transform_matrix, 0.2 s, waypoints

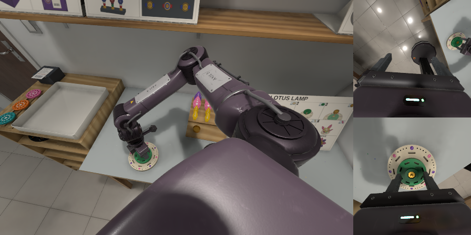R 416 -120 60, 0 -1 -100, -100 6 0, 60. L 428 280 421, 0 0 -100, 0 -100 0, 110. Base. Head -45 54. Camera 108 -51 716, 42 -42 -81, -71 -71 0
right matrix: -0.059 -0.998 0.004 0.416 -0.998 0.058 -0.007 -0.120 0.007 -0.004 -1.000 0.060; gripper: 0.060
left matrix: 1.000 0.000 -0.002 0.428 0.000 -1.000 -0.001 0.280 -0.002 0.001 -1.000 0.421; gripper: 0.110
base: 0.000 0.000 0.000
head: -0.786 0.934

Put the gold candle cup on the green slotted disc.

right matrix: -0.102 -0.995 0.005 0.407 -0.995 0.102 -0.005 -0.150 0.005 -0.006 -1.000 0.081
left matrix: 1.000 0.000 -0.002 0.428 0.000 -1.000 -0.001 0.280 -0.002 0.001 -1.000 0.422
head: -0.785 0.934
